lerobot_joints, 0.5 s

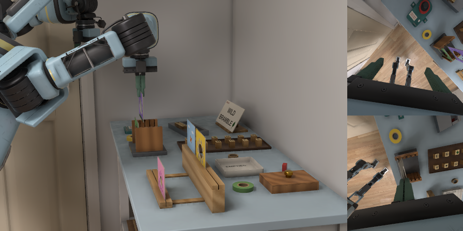R joints -27 143 69 97 114 -86 -4, 524 -195 1001, 0 0 -100, 85 -53 0, 1. L joints 151 19 -91 88 -62 99 -109, 480 53 1091, 0 0 -100, 0 -100 0, 110. Torso joints 347. Base. Camera -550 -1553 1317, 65 72 -22, 74 -67 -2
{"right_j1.pos": -27.1, "right_j2.pos": 143.2, "right_j3.pos": 68.5, "right_j4.pos": 96.7, "right_j5.pos": 114.5, "right_j6.pos": -85.9, "right_j7.pos": -4.0, "right_grip.pos": 1, "left_j1.pos": 150.5, "left_j2.pos": 18.6, "left_j3.pos": -91.1, "left_j4.pos": 87.8, "left_j5.pos": -62.4, "left_j6.pos": 99.1, "left_j7.pos": -108.8, "left_grip.pos": 100, "t1.pos": 347.1, "forward.pos": 0.0, "left.pos": 0.0, "turn_left.pos": 0.0}

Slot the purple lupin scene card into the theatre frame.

{"right_j1.pos": -29.6, "right_j2.pos": 142.8, "right_j3.pos": 66.4, "right_j4.pos": 98.8, "right_j5.pos": 112.0, "right_j6.pos": -82.0, "right_j7.pos": -3.1, "right_grip.pos": 0, "left_j1.pos": 150.5, "left_j2.pos": 18.6, "left_j3.pos": -91.1, "left_j4.pos": 87.7, "left_j5.pos": -62.4, "left_j6.pos": 99.1, "left_j7.pos": -108.9, "left_grip.pos": 100, "t1.pos": 347.1, "forward.pos": 0.0, "left.pos": 0.0, "turn_left.pos": 0.0}
